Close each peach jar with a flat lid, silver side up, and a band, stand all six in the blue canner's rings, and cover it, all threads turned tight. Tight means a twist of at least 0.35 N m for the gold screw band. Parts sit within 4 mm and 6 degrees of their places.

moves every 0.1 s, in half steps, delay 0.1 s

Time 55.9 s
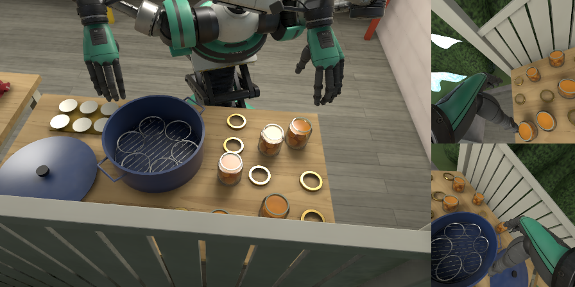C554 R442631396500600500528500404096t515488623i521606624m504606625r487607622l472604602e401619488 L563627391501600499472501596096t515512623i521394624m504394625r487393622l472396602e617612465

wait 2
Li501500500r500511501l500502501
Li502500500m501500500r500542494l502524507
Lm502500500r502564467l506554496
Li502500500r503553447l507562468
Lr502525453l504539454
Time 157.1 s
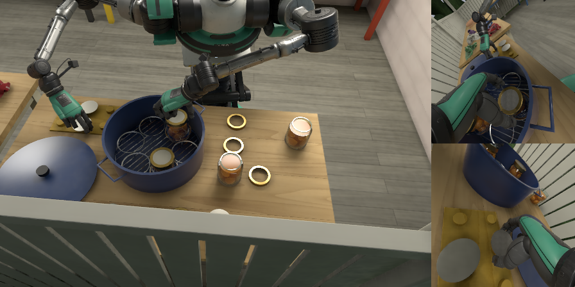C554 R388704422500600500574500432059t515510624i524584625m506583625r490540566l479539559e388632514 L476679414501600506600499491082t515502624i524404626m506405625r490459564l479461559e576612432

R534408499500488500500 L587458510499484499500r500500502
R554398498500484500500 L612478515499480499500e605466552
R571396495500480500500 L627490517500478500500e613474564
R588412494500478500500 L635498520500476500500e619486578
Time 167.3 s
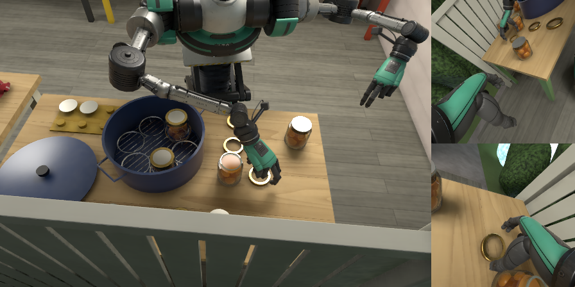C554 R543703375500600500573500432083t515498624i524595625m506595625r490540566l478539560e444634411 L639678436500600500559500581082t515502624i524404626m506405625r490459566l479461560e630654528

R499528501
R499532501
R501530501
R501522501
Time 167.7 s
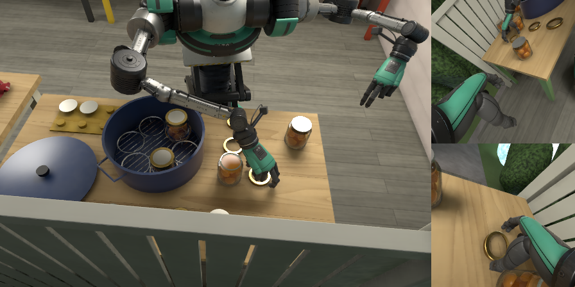C554 R543709375500600500573500432083t515498624i524595625m506595625r490540566l478539560e445637411 L639678436500600500559500581082t515502624i524404626m506405625r490459566l479461560e630654528

hold
R499504501
R500500500
hold
Rt500503500i500497500m500497500
Rt500509500i500495500m500495500
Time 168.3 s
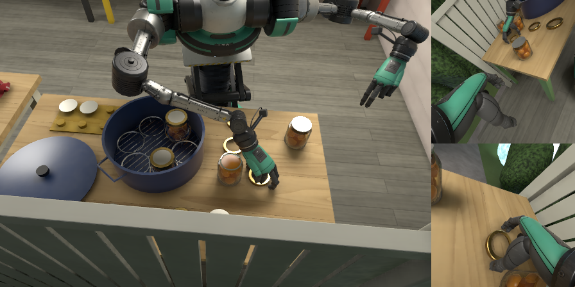C554 R544711375500600500573500432082t515498624i524594625m506595625r490540566l478539560e445638411 L639678436500600500559500581082t515502624i524404626m506405625r490459566l479461560e630654528

Rt500511500i500495500m500495500
Rt500505500i500495500m500495500
Rt499500500i500495500m500495500
Rt500501500i500499500m500499500
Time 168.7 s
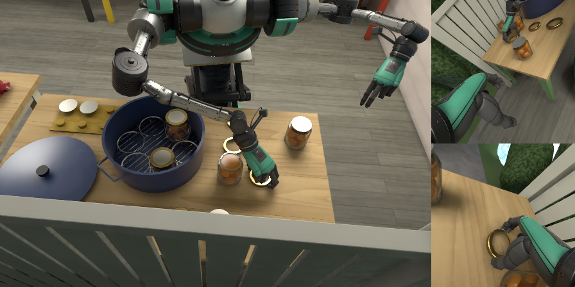C554 R544711375500600500573500432070t515504624i524589625m506590625r490540566l478539560e445638411 L639678436500600500559500581082t515502624i524404626m506405625r490459566l479461560e630654528

Rt500507500i500499500m500499500r500500499l501500499
Rt501513500i499498500m500498500r500500497l501500497
Rt501515500i499495500m500496500
Rt500512500m500495500r500500497
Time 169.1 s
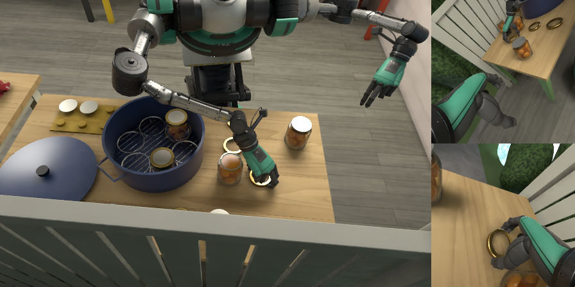C554 R544710375500600500573500432068t515507624i524590625m506590625r490540564l479539557e445638411 L639678436500600500559500581082t515502624i524404626m506405625r490459566l479461560e630654528

Rt500513500i500492501m500493500r500500497l501500497
hold
R500496500r500500497
R500486500i499493500r500500497l500500498
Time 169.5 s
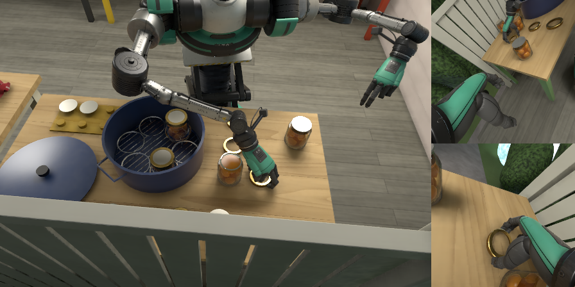C554 R544710375500600500573500432068t515507625i524589626m506590625r490540561l479539555e445638411 L639678436500600500559500581082t515502624i524404626m506405625r490459566l479461560e630654528

R500470500e497480500
R500444500e494466500
R499420501r500501498l500501498e492458503
R497400497e486452506
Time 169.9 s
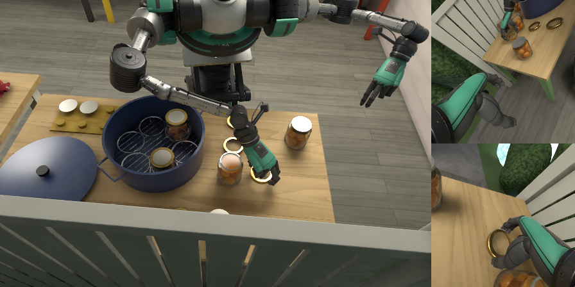C554 R544700375500600500573500432068t515506625i524589626m506589625r490540558l479539553e444632411 L639679436500600500559500581082t515502624i524404626m506405625r490459566l479461560e630654528

R491394489500498500500
R478414471501494501500r499501499l500501499
R464434450503490500500
R448462427501486499500
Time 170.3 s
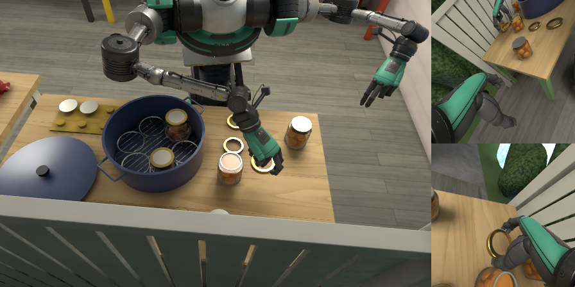C554 R540682369500600500576500435068t515506625i524589626m506589625r490541557l478541551e440626413 L639679436500600500559500581082t515502624i524404626m506405625r490459566l479461560e630654528

R435480412500482500500r500502499l500501500
R427492402500480500500
R427494399500480500500
R427496399500480500500e517522494
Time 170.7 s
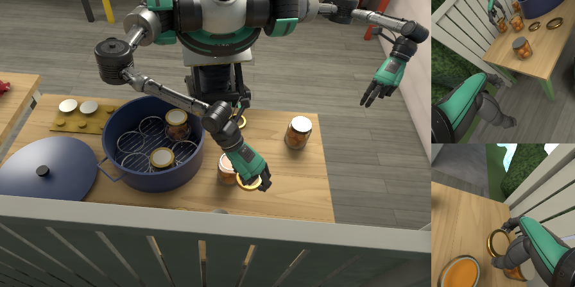C554 R526679350500600501584500445068t515506625i524589626m506589625r490543556l478542551e438631413 L639678436500600500559500581082t515502624i524404626m506405625r490459566l479461560e630654528

R430496402499482501500e535518492
R438498412497484500500e548516490
R448500427497486500500e558512491
R461504448499488501500e556508495
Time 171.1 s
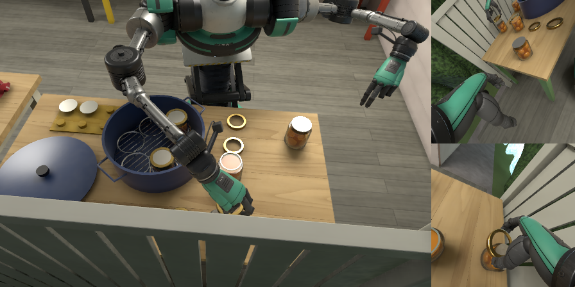C554 R513679331500600500589500455068t515506625i524589626m506589625r490543556l478542551e447634411 L639678436500600500559500581082t515502624i524404626m506405625r490459566l479461560e630654528

R476502467
R487502485
R496498496499500499500
hold
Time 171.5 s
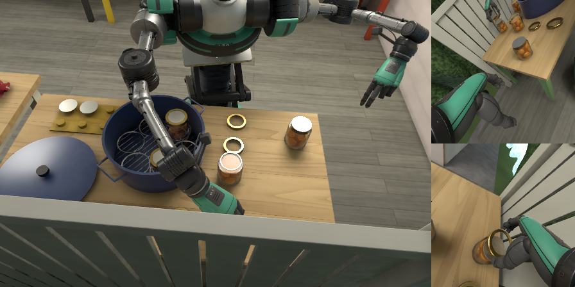C554 R510680327500600500591500458068t515506625i524589626m506589625r490543556l478542551e452635410 L639678436500600500559500581082t515502624i524404626m506405625r490459566l479461560e630654528

R500500500
hold
hold
hold
R497506500
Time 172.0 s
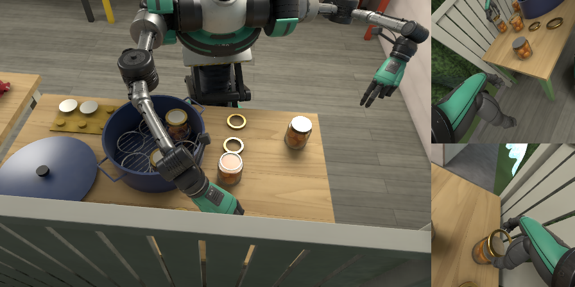C554 R510680327501600500591500458068t515506625i524589626m506589625r490543556l478542551e452635410 L639678436500600500559500581082t515502624i524404626m506405625r490459566l479461560e630654528

R494514500
R492522500
R492526500t502513499
R494524500
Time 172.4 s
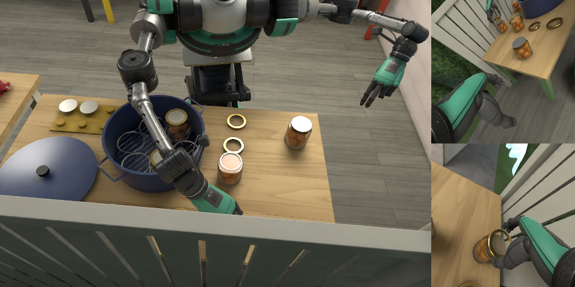C554 R509683327500600500591500458068t515506625i524589626m506589625r490543556l478542551e451637410 L639678436500600500559500581082t515502624i524404626m506405625r490459566l479461560e630654528

R499520501
R500512500
R500508500
R500504500
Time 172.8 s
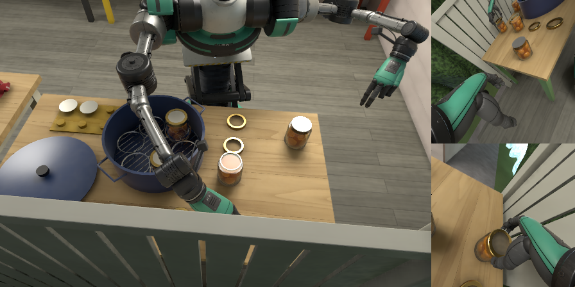C554 R509687327501600500591500458068t516507624i524589625m506589625r490543556l478542551e451639410 L639678436500600500559500581082t515502624i524404626m506405625r490459566l479461560e630654528

Rt499513500
hold
hold
hold
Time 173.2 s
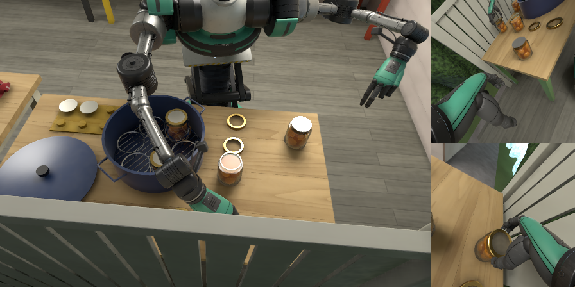C554 R509687327501600500591499458068t516506624i524589625m506589625r490543556l478542551e451639410 L639678436500600500559500581082t515502624i524404626m506405625r490459566l479461560e630654528

R500502500500522503500
R500506500500544503500
R499506501500566500500e441476508
R500510503500578500500
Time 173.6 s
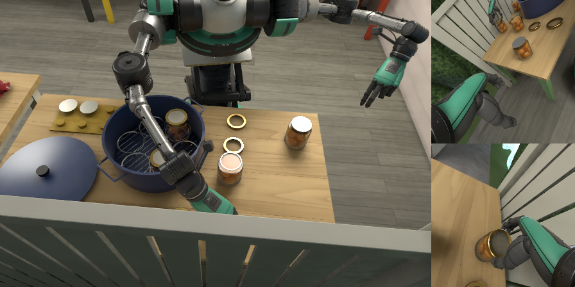C554 R509688327500600500581500441068t515506624i524589625m506589625r490543556l478542551e443637411 L639678436500600500559500581082t515502624i524404626m506405625r490459566l479461560e630654528

R500510503500584500500
R502510504500588500500
R503510503501590501500t503513499e530462500
R503510503501598501500e556470495
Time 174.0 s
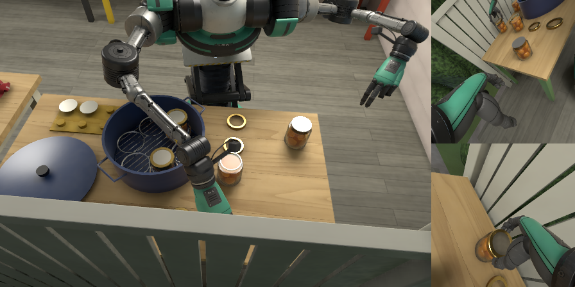C554 R509688327500600499534499406068t514507624i524589625m506590625r490543556l478542551e443629412 L639678436500600500559500581082t515502624i524404626m506405625r490459566l479461560e630654528

R504510501501606501500e582484494
R504510501501610501500e603502495
R506508503501608501500e623520500
R506508503503592500500e623530509
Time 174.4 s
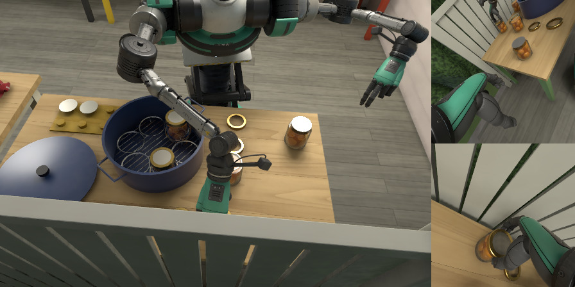C554 R509689327500600499462499407068t515507624i524589625m506590625r490543556l478542551e461628411 L639678436500600500559500581082t515502624i524404626m506405625r490459566l479461560e630654528

R506508503503570500500e612540517
R503508503501540501500
R502508504501516501500
R502508504503504500500
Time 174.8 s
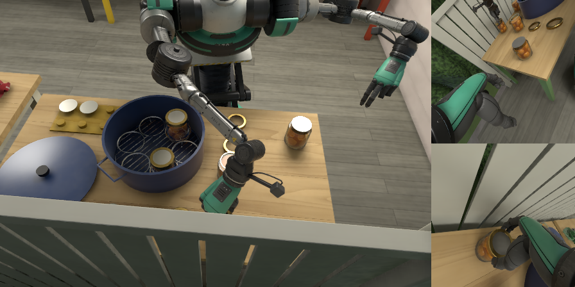C554 R510688327500600499428499431068t516507624i524589625m506590625r490543556l478542551e476632413 L639678436500600500559500581082t515502624i524404626m506405625r490459566l479461560e630654528

hold
hold
Rt500510500i499494500m500495499
Rt500504500i500498500m500498500
Rt500499500i500501500m500501500
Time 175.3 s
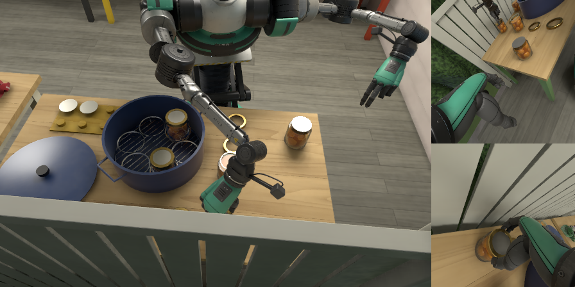C554 R510689327500600499427499431068t516507624i524590625m506590625r490543556l478542551e477633414 L639678436500600500559500581082t515502624i524404626m506405625r490459566l479461560e630654528

Ri500501500
Rt500498500i500502500m500502500
Rt500497500i500502500m500502500
Rt500494500i500505500m500505500r500500501l500500501
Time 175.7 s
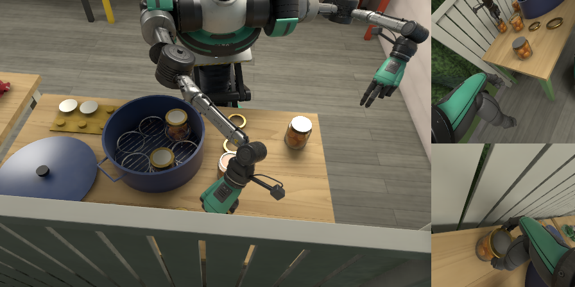C554 R510690327500600500427500431072t516505624i524592625m506592625r490543556l478542551e477633414 L639678436500600500559500581082t515502624i524404626m506405625r490459566l479461560e630654528

Rt500493500i500505500m500506500r500498504l501498503
Rt499495500m500504500r500499503l501497504
Ri499500500m501500500r500498506l501498505
Rm500498500r500499505
